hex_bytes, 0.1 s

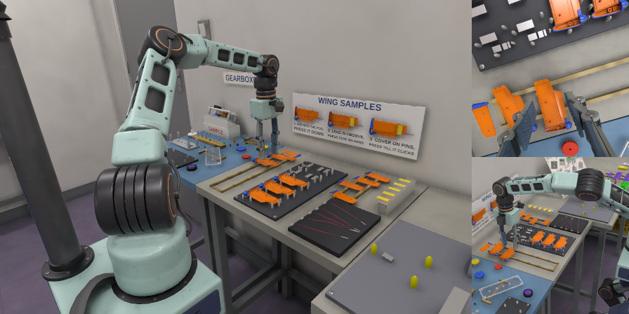R 84 373 946, 1 100 -1, -78 0 -62, 49. Base. Camera 423, -3 38 92, 100 7 0

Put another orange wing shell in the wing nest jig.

800800800800800800A4E800800800
